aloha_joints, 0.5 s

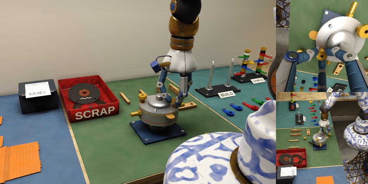R joints 12 17 0 130 0 33 12, 392 -69 119, 0 0 -100, 91 -41 0, 19, tips 0 -17 146, 15 8 146, -15 9 146. Torso joints 573. Base. Camera -65 379 429, 75 -52 -42, -56 -83 3
[0.211, 0.298, 0.005, 2.272, 0.000, 0.574, 0.214, 0.13, 0.000, -0.017, 0.146, 0.015, 0.008, 0.146, -0.015, 0.009, 0.146, 0.573, 0.000, 0.000, 0.000]

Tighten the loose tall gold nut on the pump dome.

[-0.025, 0.311, -0.257, 2.265, 0.143, 0.587, 1.263, 0.02, 0.000, -0.004, 0.139, -0.003, 0.000, 0.135, 0.001, -0.003, 0.136, 0.573, 0.000, 0.000, 0.000]
